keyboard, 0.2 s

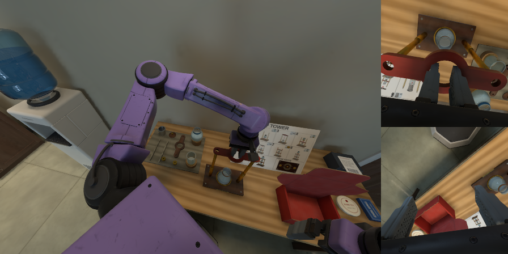R 274 378 -19, 0 100 0, -73 0 68, 94. L 199 486 283, 0 100 0, -98 0 22, 20. Base. Head 43 48. Camera 792, 0 74 67, 100 0 0

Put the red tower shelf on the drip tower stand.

L> f5 z2
